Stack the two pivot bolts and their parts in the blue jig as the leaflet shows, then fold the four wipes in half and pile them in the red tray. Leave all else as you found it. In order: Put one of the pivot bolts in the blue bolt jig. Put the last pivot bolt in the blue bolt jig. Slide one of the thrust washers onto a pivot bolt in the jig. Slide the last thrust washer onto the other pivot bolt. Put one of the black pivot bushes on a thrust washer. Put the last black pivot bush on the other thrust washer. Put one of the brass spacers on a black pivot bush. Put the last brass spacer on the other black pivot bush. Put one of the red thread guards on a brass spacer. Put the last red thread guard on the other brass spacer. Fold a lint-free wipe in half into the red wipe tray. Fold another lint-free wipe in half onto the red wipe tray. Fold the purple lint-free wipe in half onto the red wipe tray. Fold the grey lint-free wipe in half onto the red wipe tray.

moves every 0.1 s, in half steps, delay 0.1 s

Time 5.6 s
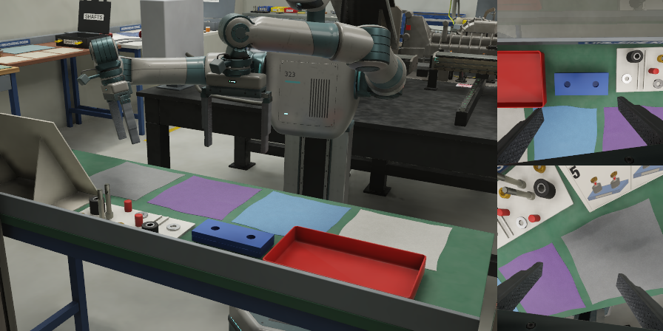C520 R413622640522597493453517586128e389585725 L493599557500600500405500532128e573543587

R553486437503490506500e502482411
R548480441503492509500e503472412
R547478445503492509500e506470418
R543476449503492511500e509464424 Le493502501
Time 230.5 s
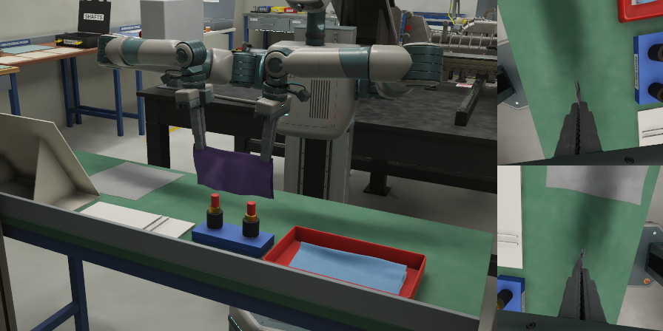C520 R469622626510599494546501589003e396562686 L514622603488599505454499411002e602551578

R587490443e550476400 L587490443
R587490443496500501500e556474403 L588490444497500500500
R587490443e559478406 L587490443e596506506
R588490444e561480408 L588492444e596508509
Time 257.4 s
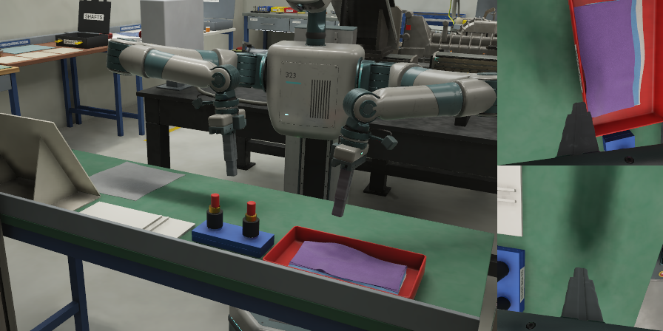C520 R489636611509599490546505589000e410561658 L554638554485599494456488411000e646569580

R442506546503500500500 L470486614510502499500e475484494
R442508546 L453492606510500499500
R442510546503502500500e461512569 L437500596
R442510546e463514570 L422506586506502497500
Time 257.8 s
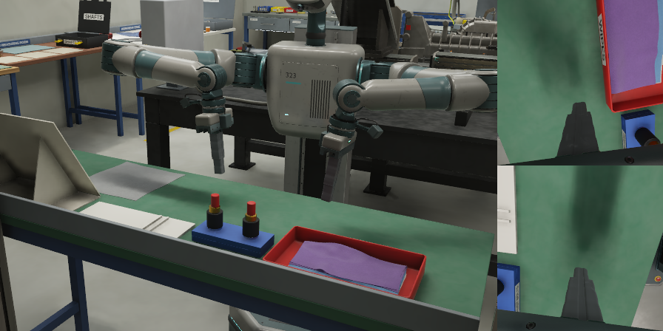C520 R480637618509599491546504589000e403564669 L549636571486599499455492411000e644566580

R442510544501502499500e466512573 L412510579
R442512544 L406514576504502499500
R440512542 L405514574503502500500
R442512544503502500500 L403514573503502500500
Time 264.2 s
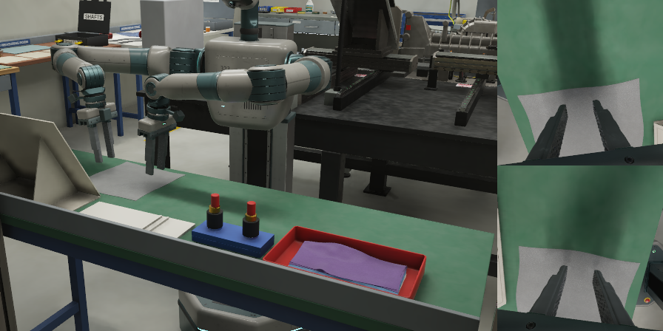C520 R385649674511599495549499587045e336578752 L429649649490599506451500413045e513571610

R501538499 L503538500
R501538499499498501500 L503536500
R501534499 L500534500
R501528499 L501530501
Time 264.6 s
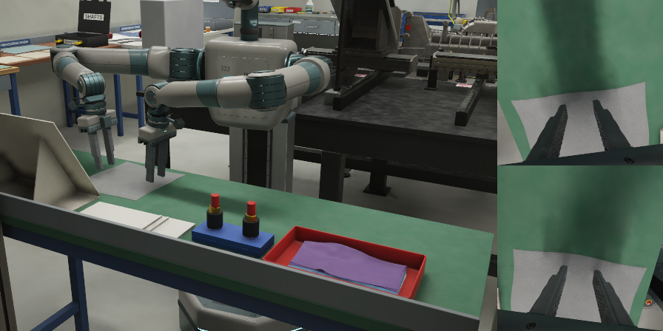C520 R385655674511599494549500587045e336579752 L429655649490599506451501413045e513575610

R501522499 L501524501500500503500
R501518499 L503518500
R501512499 L503512500
R503508500 L503508500
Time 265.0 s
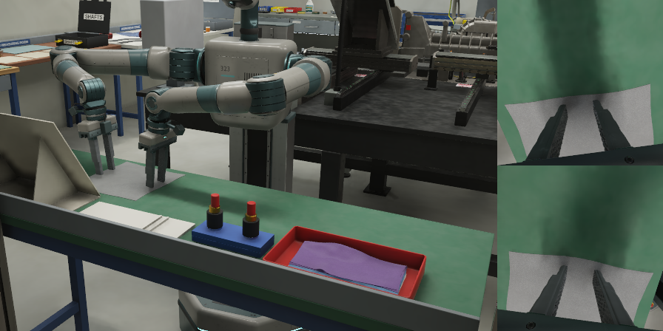C520 R385659674511599494549500587045e336581751 L429659649489599506451500413045e513578609

hold
R501502501 L501502501
hold
hold
R501500501500500500497 L501502501500500500497
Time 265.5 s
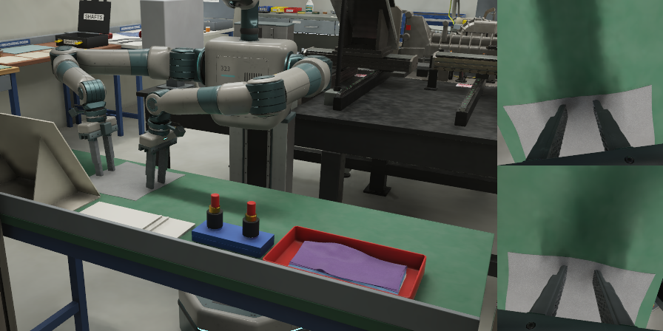C520 R385660674510599494548500587045e336581751 L429660649489599506451500413045e513579609

L501502501500500500496
R501500501500500500497
L501502501500500500497
R503500500500500500497
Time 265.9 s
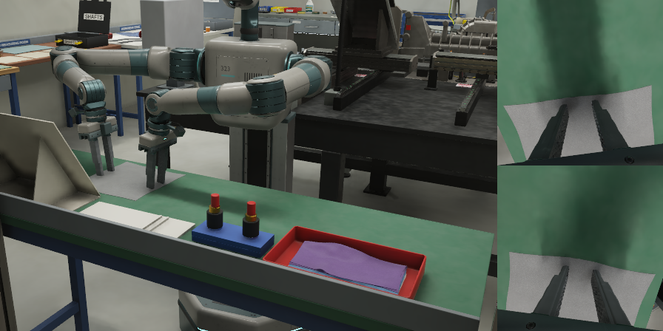C520 R384660674510599494548500587040e336581751 L429660649489599506451500413039e513579609

L504502501500500500497
R503500500500500500497
L504502501500500500497
R501500501500500500497
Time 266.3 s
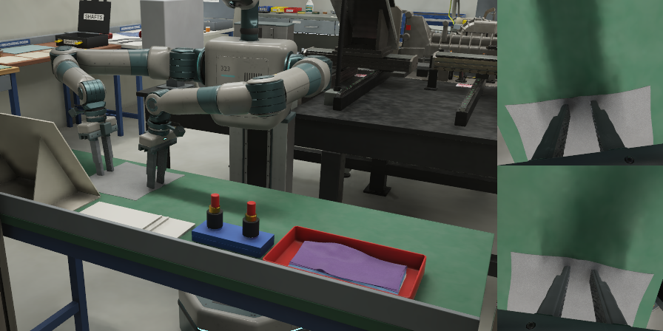C520 R384660673510599494549500587034e336581751 L429660649489599506451500413034e513579609

L501502501500500500497
R503500503500500500497
L501502501500500500497
R503500503500500500497
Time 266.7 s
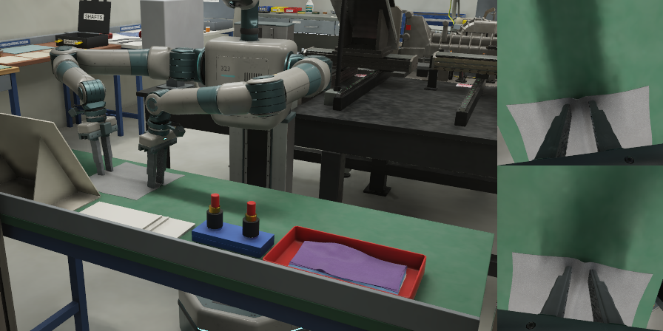C520 R384660673511599494548500587029e336581751 L429660649489599506451500413029e512579610

L504502501500500500497
R501500501500500500497
L504502501500500500497
R501500501500500500497
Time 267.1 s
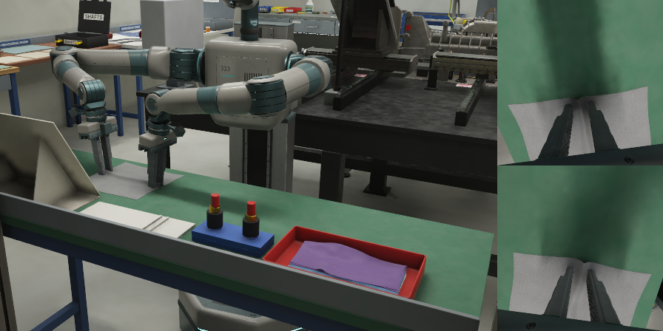C520 R385660674511599494548500587024e336581751 L429660649489599506451500413024e512578609

L501502501500500500497
R503500500500500500497
L501502501500500500497
R503500500500500500497
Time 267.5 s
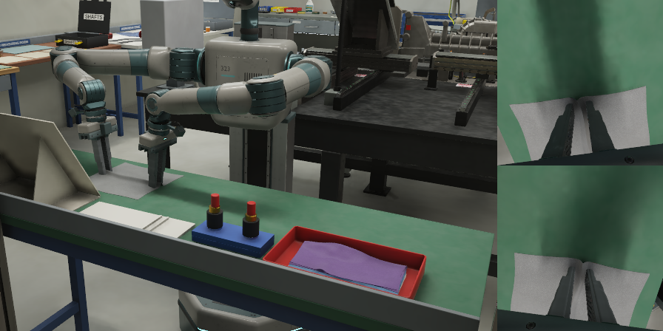C520 R384660674511599494548500587018e336581751 L429660649489599506451500413019e512578610

L503502500500500500497
R501500501500500500497
L504502501500500500497
R501500501500500500497
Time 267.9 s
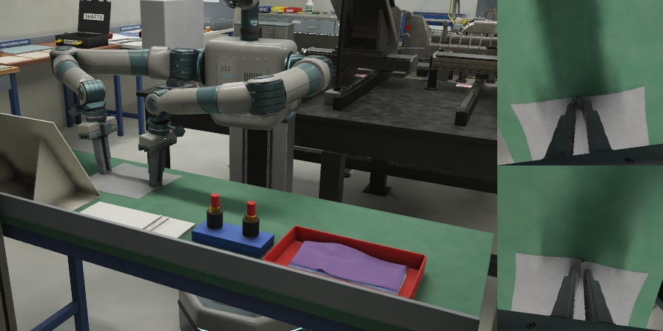C520 R384660673511599494548500587013e336581751 L429660649489599506451500413014e512578610

L503502503500500500497
R503500503500500500497
L501502501500500500497
R503500503500500500497
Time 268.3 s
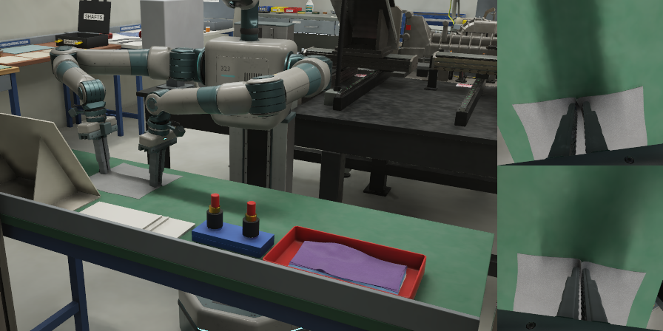C520 R384660673511599494548500587005e336581751 L429660649489599506451500413007e512578610

L503502500500500500497
hold
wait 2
R501500501500500500508
hold
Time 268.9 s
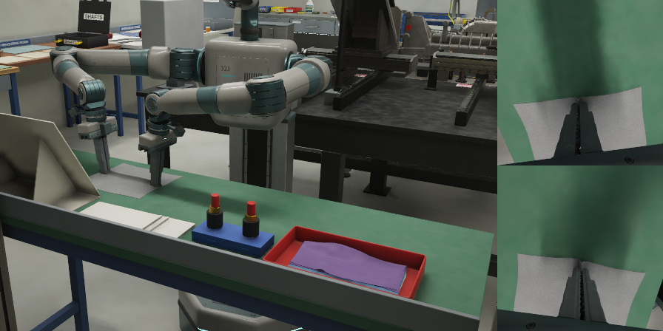C520 R384660674511599494548500587002e336581751 L429660649489599506451500413003e512578610

hold
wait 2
R501500501501500501504 L501502501500500500497
hold
R501498501 L503498500
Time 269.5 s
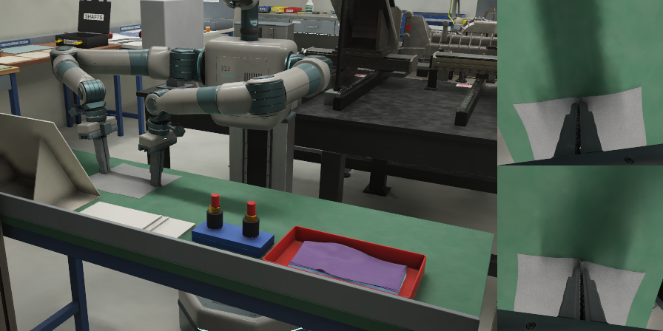C520 R384660674511599494548500587003e336581751 L429660649489599506451500413002e512579610

R501496501500500500500 L504496501500500500504
R501490501 L504492501
R501486501 L503486503
R504478501 L501480501
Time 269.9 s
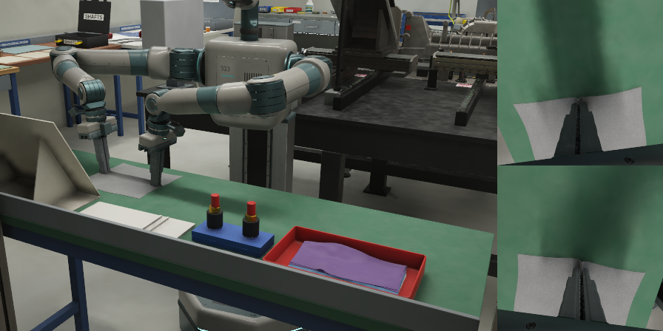C520 R384660673511599494548500587003e336581751 L429660649489599506451500413002e513578609

R504474501 L501474501
R504466501 L503468500
R503462500 L503462500
R501454501 L503454500
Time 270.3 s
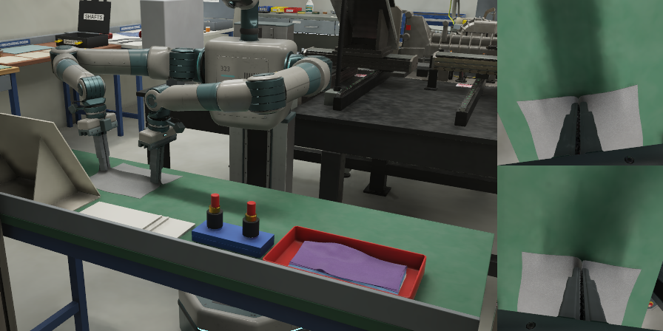C520 R385656674511599494548500588003e336580751 L429656649489599506452500413002e513576610

R501450501 L501448501
R501442501 L503442503
R501436501 L501436501
R501430501e501476499 L503432500
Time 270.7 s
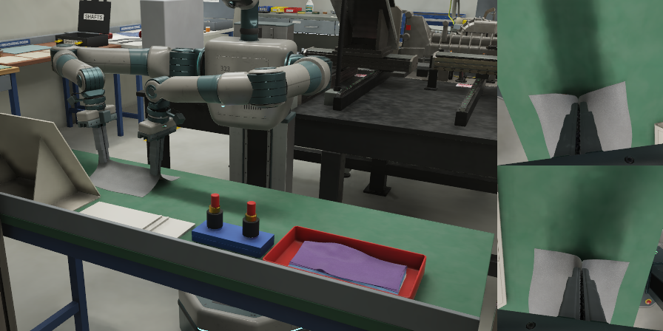C520 R384649674511599494548500587003e336578752 L429649649489599506451500413002e513572610

R503426500 L503428500
R504426501 L504426501
R506428500 L506428500
R506432497 L507432499
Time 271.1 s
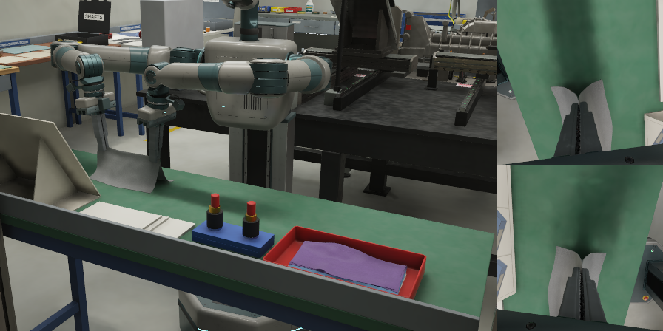C520 R384638673511599494548500587003e336575752 L429638649489599506452500413002e514566610

R509438494500498500500 L510438496
R511446492 L511446494499498501500
R513452490499496501500 L513452493
R511458489 L514460494499496501500
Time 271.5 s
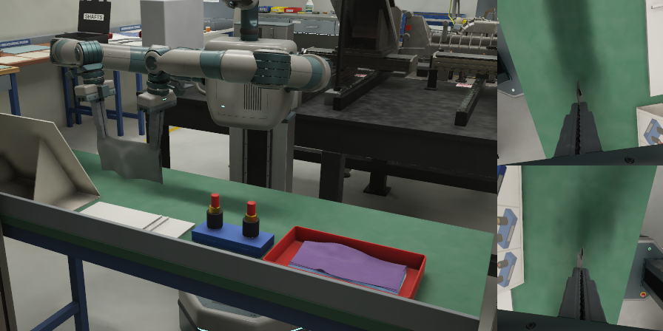C520 R385629673511599494548500588003e337572750 L430629648489599506452500412002e516560610

R511464489 L514464494
R510472490499498501500 L513470496
R510476493 L510476496497498500500
R507482496 L509482497
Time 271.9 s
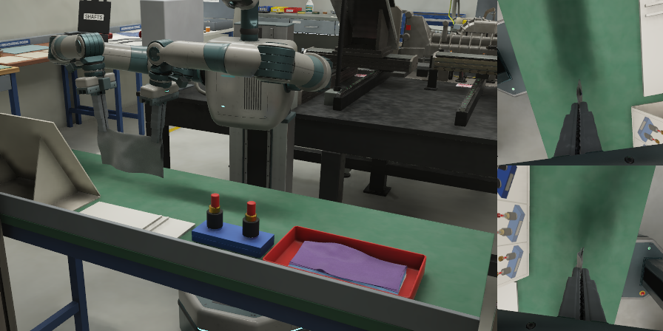C520 R387623671510599493547501588003e337570747 L432623647488599505453499412002e518557610

R506484497 L507486499e504486501
R504490499 L506490500
hold
hold
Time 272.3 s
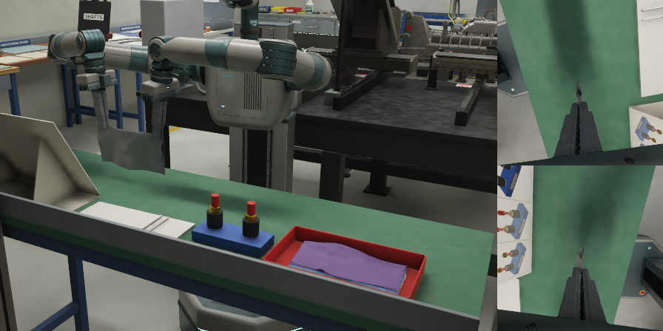C520 R387620670510599493546502589003e337569746 L433621646488599504454498411002e519554611

L503498500
hold
hold
hold
